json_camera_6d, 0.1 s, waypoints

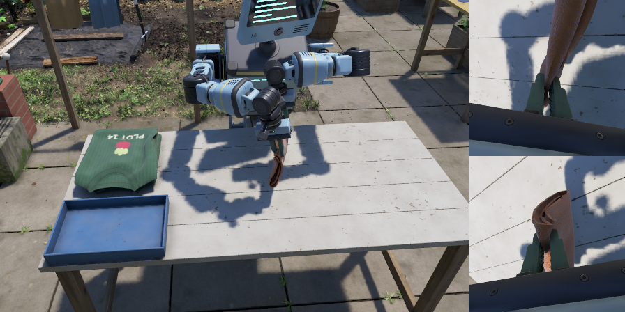R 154 -10 1322, 26 78 57, -95 10 30, 10. L 192 -133 1476, 25 79 56, -95 9 30, 9. Base. Camera 1798, 0 -78 -63
{"right": {"position": [0.154, -0.010, 1.322], "rotation": [-0.179, 0.616, -0.767, -0.949, 0.096, 0.299], "gripper": 0.010}, "left": {"position": [0.192, -0.133, 1.476], "rotation": [-0.190, 0.605, -0.773, -0.950, 0.087, 0.301], "gripper": 0.009}, "base": [0.000, 0.000, 0.000]}

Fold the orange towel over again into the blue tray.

{"right": {"position": [0.139, -0.006, 1.300], "rotation": [-0.356, 0.583, -0.730, -0.892, 0.021, 0.452], "gripper": 0.006}, "left": {"position": [0.210, -0.123, 1.445], "rotation": [-0.370, 0.571, -0.733, -0.888, 0.015, 0.460], "gripper": 0.005}, "base": [0.000, 0.000, 0.000]}
